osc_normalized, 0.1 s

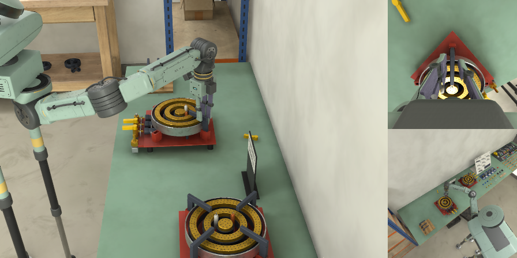R 775 154 133, -1 -1 -100, -51 -86 1, 25. Base. Camera 1027 -1223 1005, -17 81 -56, 98 19 -1

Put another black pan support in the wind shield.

[-0.022, 0.029, 0.038, 0.001, 0.000, 0.035, 0.54, 0.000, 0.000, 0.000]
